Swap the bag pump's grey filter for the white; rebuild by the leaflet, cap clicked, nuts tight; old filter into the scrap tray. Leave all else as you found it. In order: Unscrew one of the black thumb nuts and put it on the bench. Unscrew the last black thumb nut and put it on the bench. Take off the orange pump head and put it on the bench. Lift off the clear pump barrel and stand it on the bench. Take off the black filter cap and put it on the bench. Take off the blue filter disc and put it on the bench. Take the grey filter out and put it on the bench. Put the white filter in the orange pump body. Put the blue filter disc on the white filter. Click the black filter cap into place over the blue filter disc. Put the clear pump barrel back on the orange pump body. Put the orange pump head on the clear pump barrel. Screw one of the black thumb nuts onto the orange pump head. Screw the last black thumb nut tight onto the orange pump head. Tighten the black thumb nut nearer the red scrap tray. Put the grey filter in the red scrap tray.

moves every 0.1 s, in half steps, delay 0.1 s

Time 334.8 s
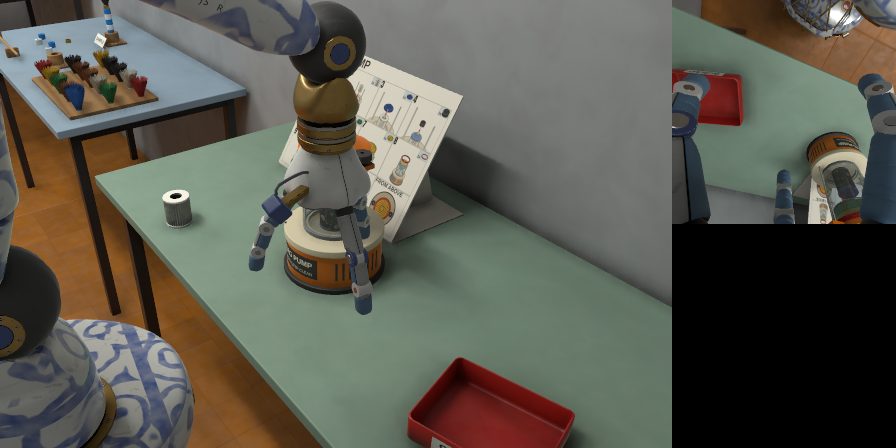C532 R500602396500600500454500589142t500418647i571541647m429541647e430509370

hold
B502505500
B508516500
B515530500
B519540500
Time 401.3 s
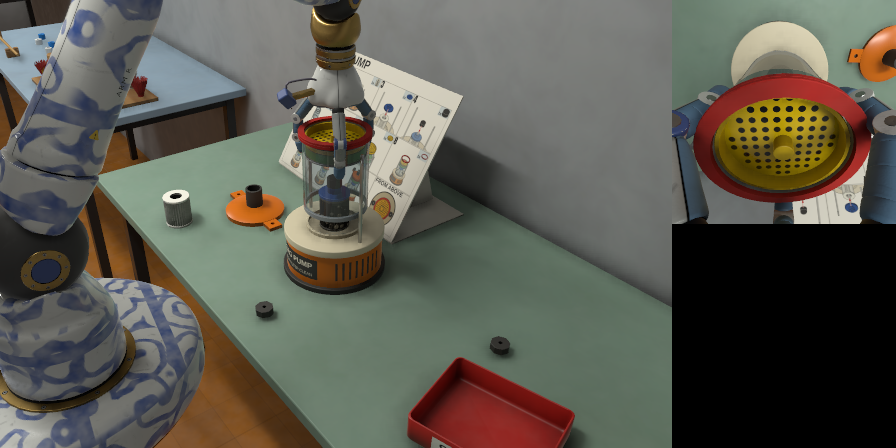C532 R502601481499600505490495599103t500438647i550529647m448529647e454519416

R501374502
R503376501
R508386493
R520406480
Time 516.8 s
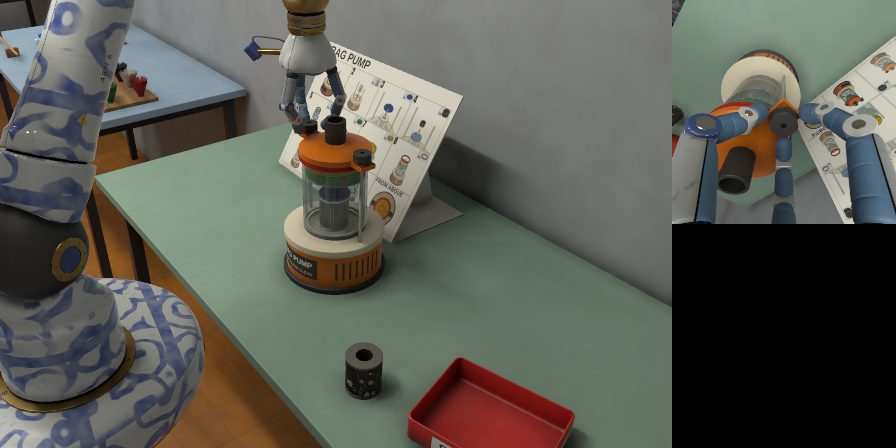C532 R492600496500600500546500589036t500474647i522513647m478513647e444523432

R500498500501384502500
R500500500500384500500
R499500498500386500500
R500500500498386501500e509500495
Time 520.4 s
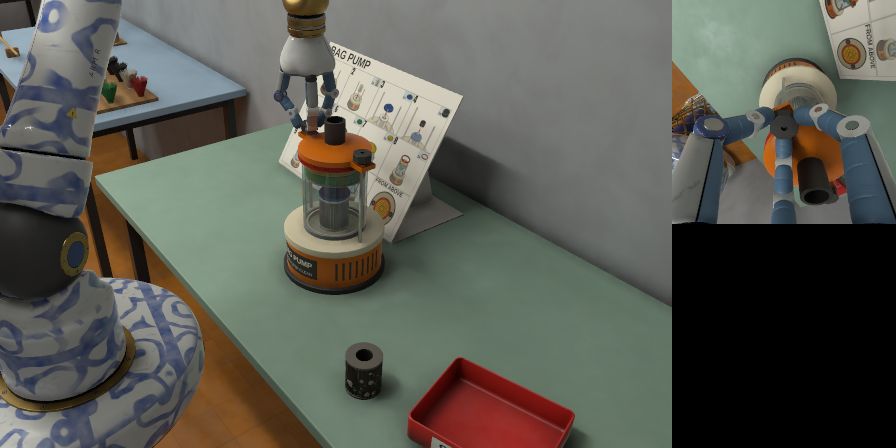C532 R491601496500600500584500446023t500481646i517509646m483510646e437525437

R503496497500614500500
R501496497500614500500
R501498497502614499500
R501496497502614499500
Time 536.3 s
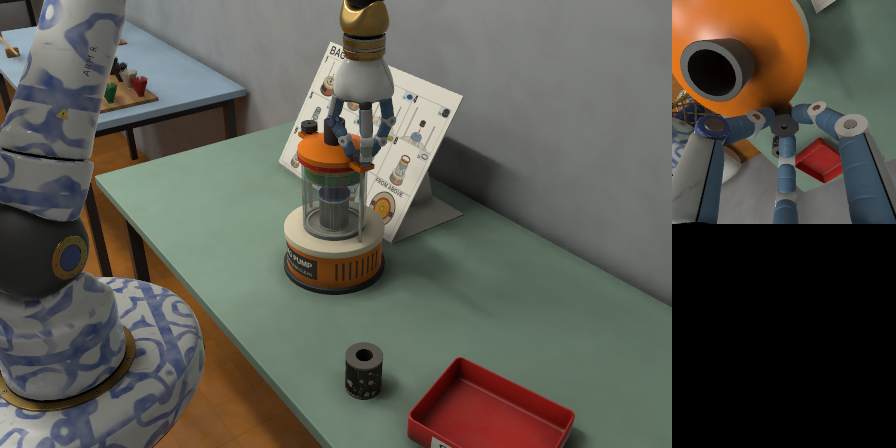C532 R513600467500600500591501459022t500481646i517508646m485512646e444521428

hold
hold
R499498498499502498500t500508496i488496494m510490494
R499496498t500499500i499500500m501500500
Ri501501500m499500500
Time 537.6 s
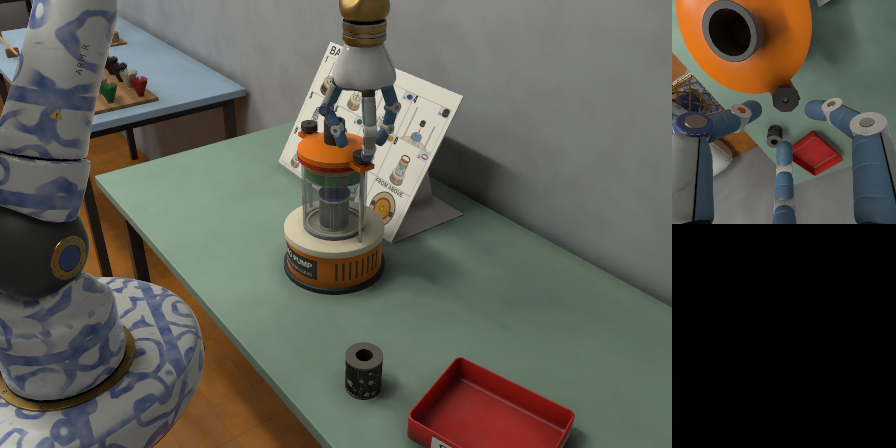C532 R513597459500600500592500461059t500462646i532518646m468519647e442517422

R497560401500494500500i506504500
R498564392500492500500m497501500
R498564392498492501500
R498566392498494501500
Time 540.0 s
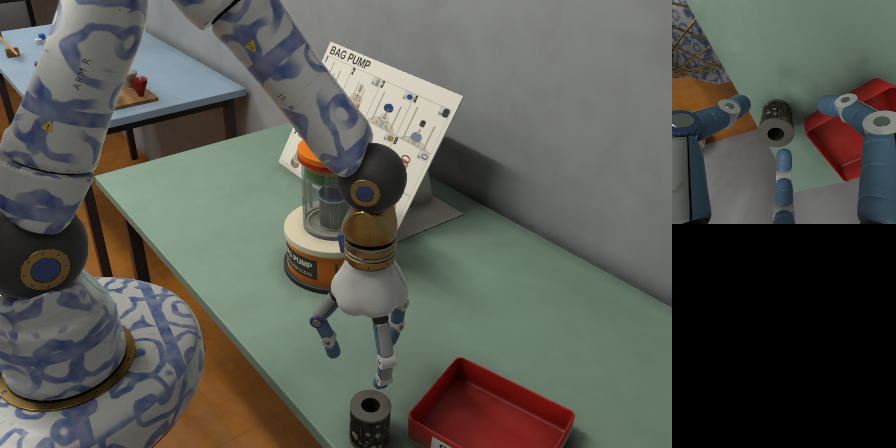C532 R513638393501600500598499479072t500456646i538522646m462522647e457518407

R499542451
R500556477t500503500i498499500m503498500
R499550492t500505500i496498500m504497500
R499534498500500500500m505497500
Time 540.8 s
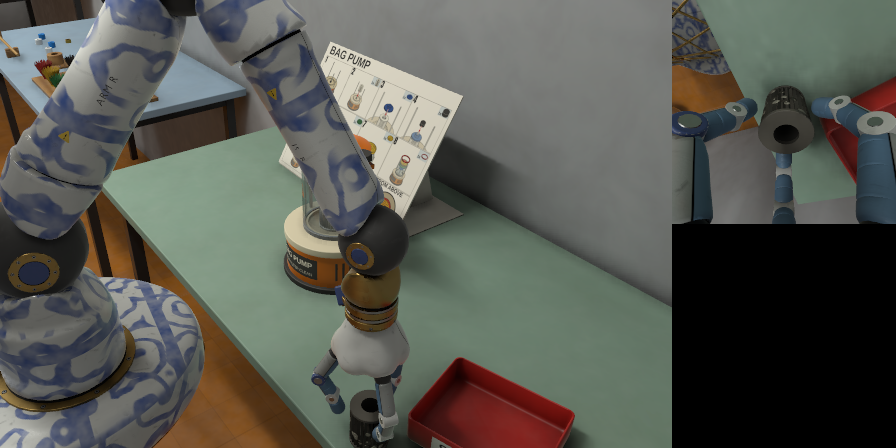C532 R513650386500600500598500481056t500465646i532518646m470518647e467523405

Rt500505500i496498500m505497500
R500500500t500505500i496498500m505497500
Rt500504500i496498500m505497500
Rt500501500i499500500m502499499
Rt500504498i494497498m507496497
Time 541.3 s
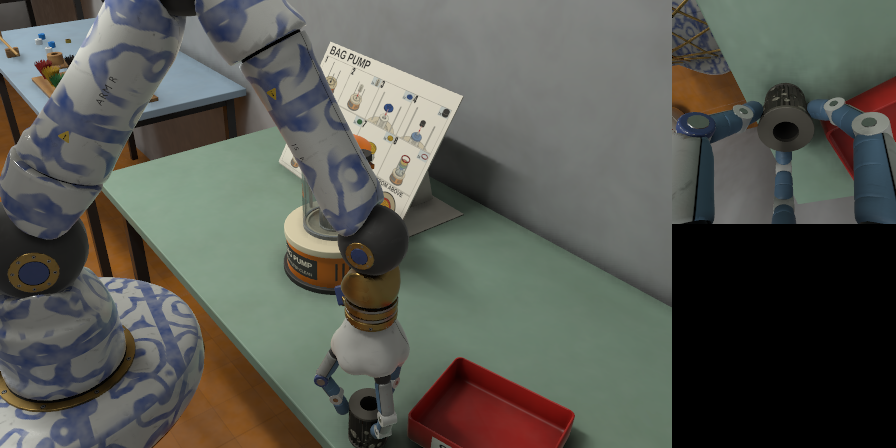C532 R513650386501600500598499481048t500469647i529517647m473515647e467523405

Rt500508497i488493496m512493495
R500498500t500511497i485492495m515492494
R500484500t500510497
R503466501
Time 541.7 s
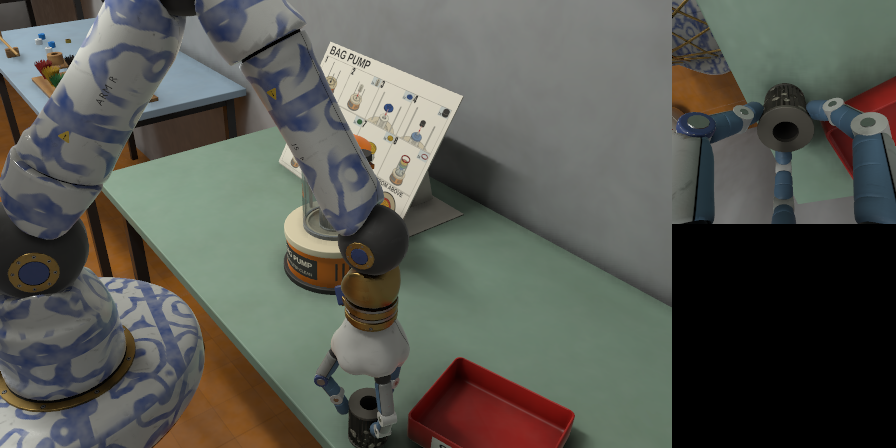C532 R513649386500600500598500481045t500470646i528516646m474514646e466523405

R513436499
R529414498
R561418496
R594440494
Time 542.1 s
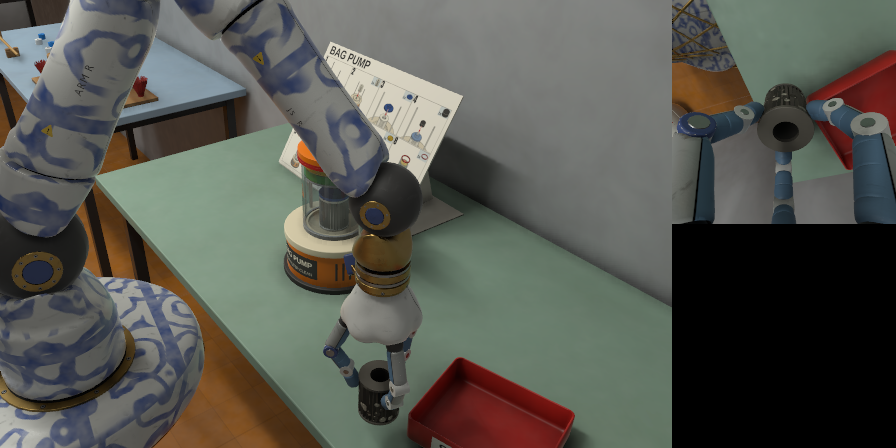C532 R519634386501600500598499481045t500470646i528516646m474514646e460519404

R619472493e568546515
R626498493e587562514
R617512494
R599518495
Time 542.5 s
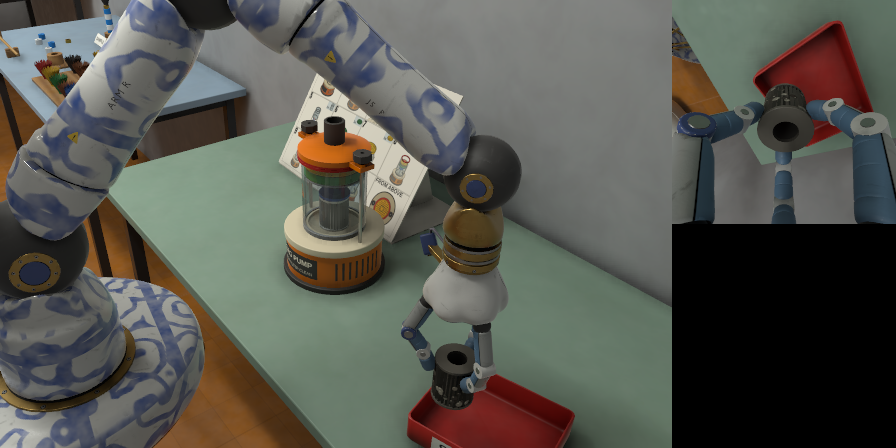C532 R544631385499600500598501481045t500470646i528516646m474514646e476530407

R562524496
R529526498
R510518498
hold
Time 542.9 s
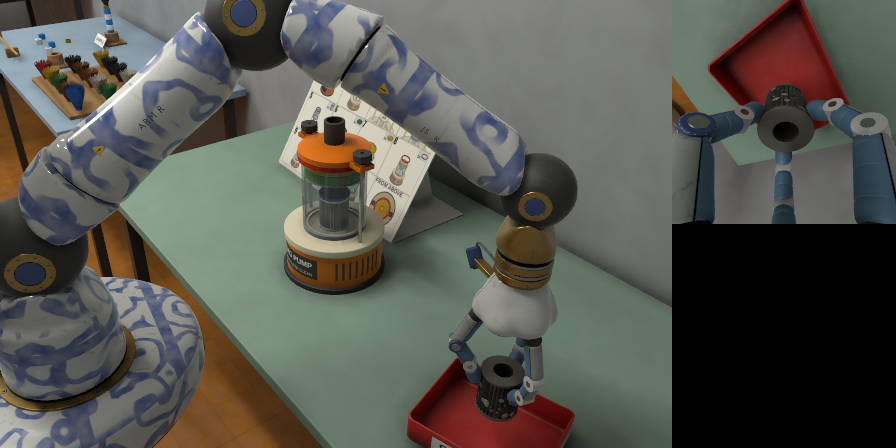C532 R553635385500600500598500481045t500470646i528516646m474514646e483537406

hold
hold
R500514500
R500530500
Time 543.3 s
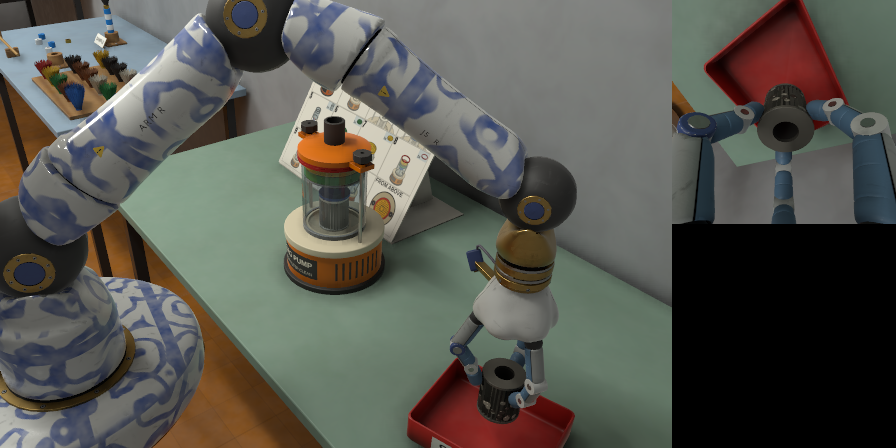C532 R553637384500600500598500481045t500470646i528516646m474514646e483538406

R500548500
R498558501
R498550501
R500532500t500508497i490494496m511495496
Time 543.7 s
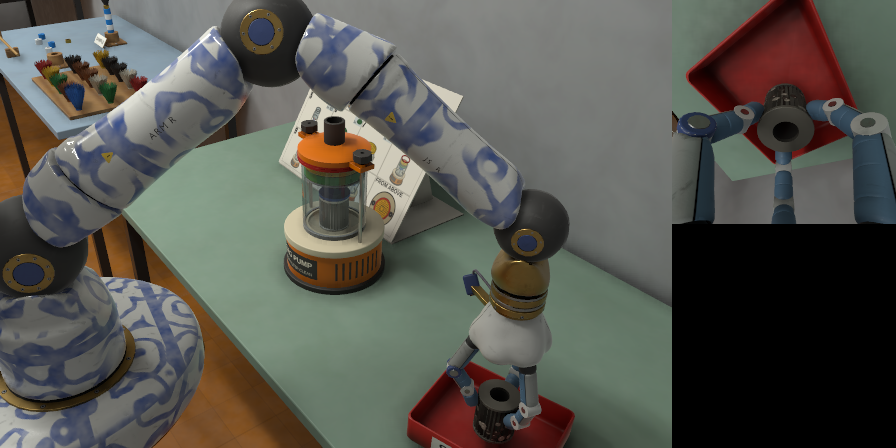C532 R553647385500600500598500481045t500470646i528516646m474514646e487542406

R500514500t500503499i496498499m504498499
R500504500t500499500i501500500m499500500
R500500500t500499500i501501500m499500500
Rt500498500i501501500m498501500
Rt500498500i502501500m498501500
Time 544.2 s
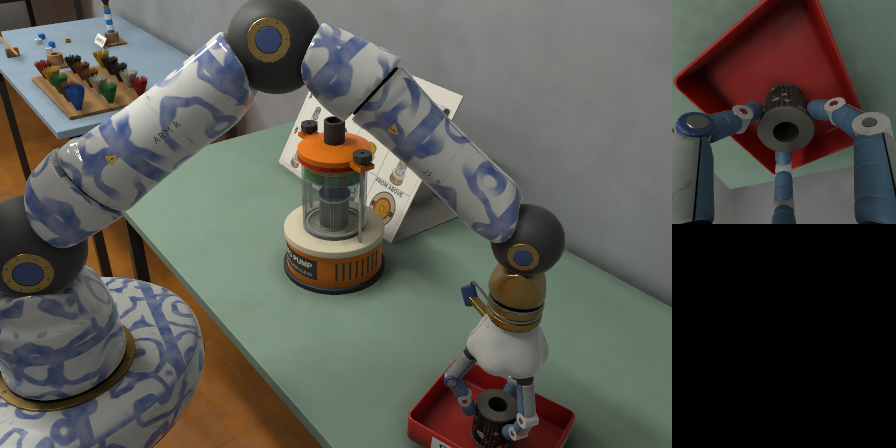C532 R553649385500600500598500481050t500468646i530517646m472516647e488543406

Rt500494500i505503500m494504500
Rt500493500i505503500m494504500
Rt500494500i503502500
hold
R499496498
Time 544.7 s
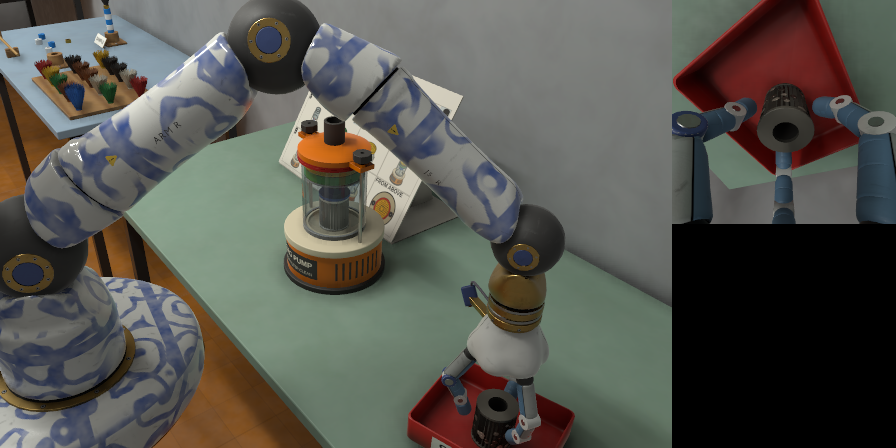C532 R553649385500600500598500481063t500461646i534520647m466519647e488543406

R499484498
R500466500
R501440502
R496416501
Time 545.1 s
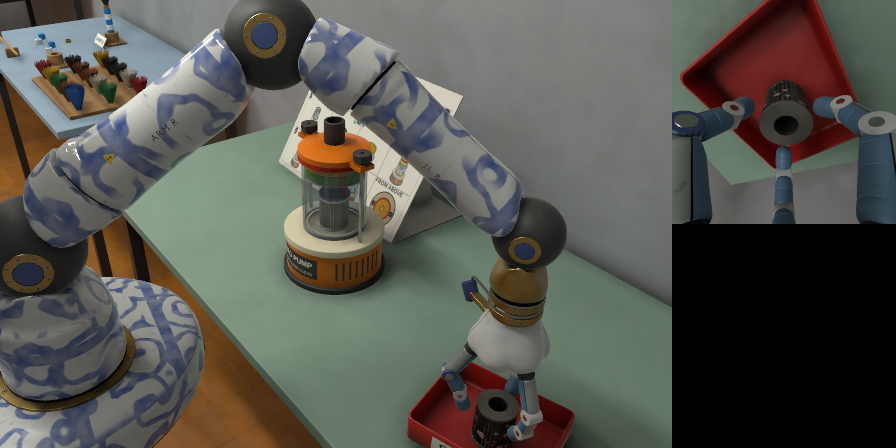C532 R553644384501600500598499481063t500460646i534520647m466520647e485540406

R489398500
R473396502
R444408504
R423426506
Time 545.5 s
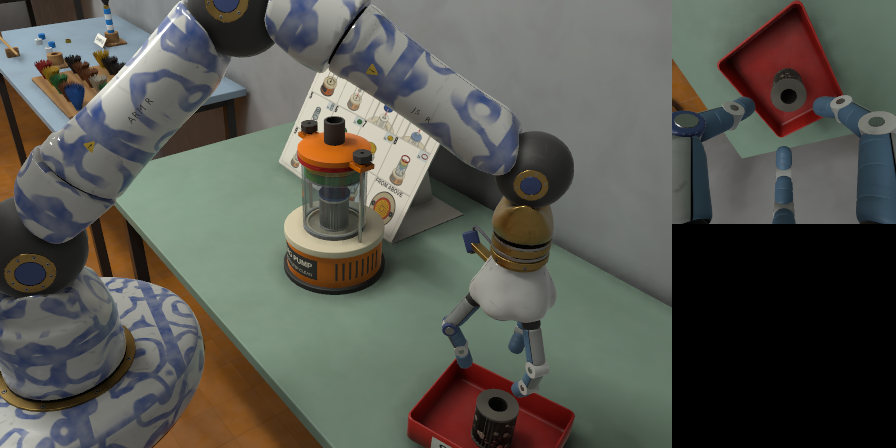C532 R549624385501600500598499481063t500460646i534520647m466520647e473528405

R419444505e421444500
R429462503e433458498
R448476503e453474494
R468486501e473486495
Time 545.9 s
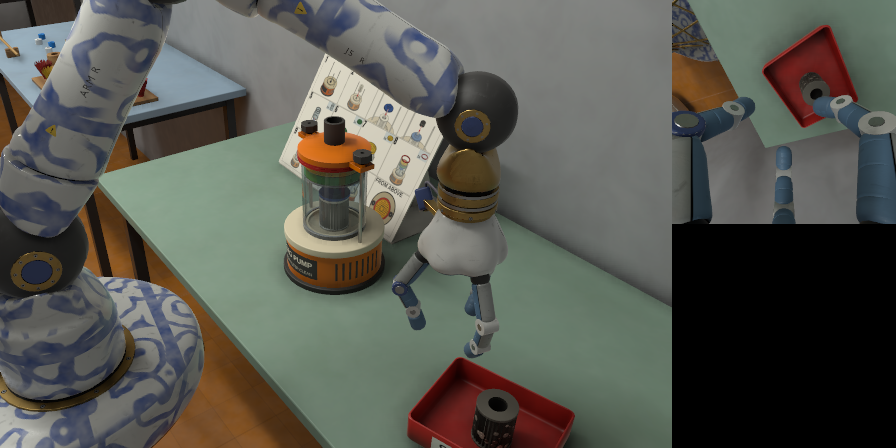C532 R533613385502600500598498481063t500460646i534520647m466520647e459518404

hold
R496500501
hold
hold
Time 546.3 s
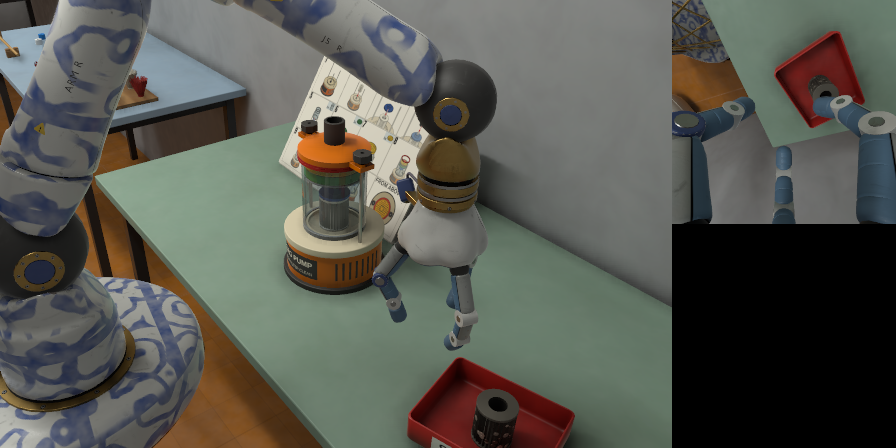C532 R530612385501600500598499481063t500460646i534520647m466520647e457518404

hold
hold
hold
hold
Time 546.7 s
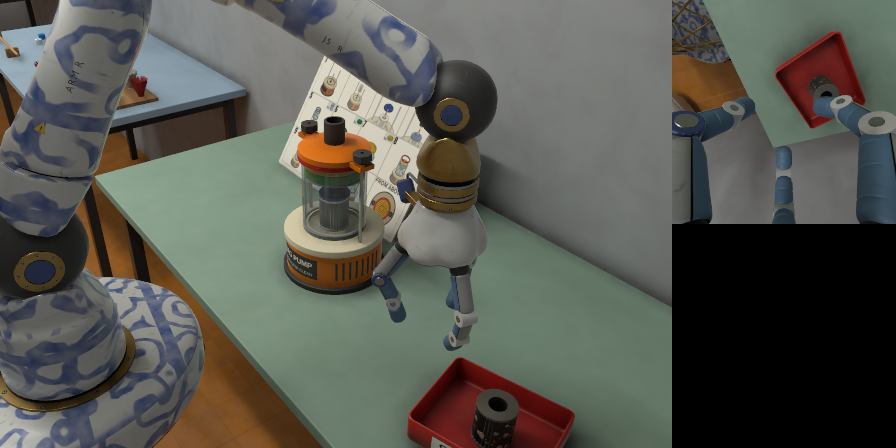C532 R530612385500600500598500481063t500460646i534520647m466520647e458518404

hold
hold
hold
hold
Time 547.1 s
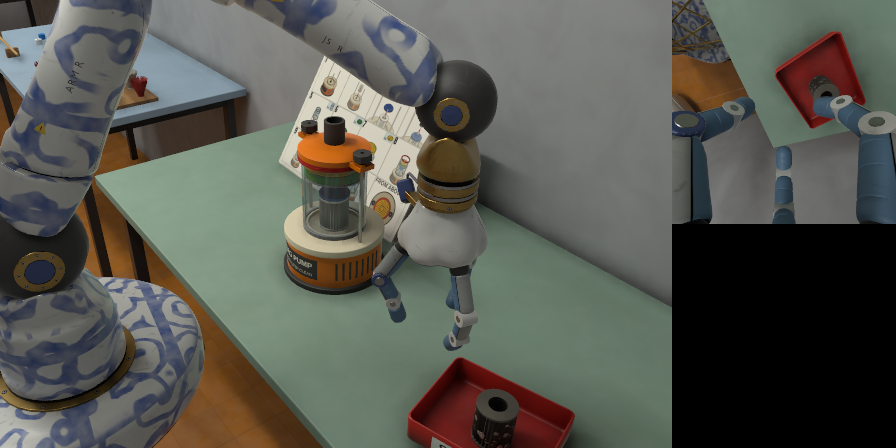C532 R530612385500600500598500481063t500460646i534520647m466520647e458518404

done
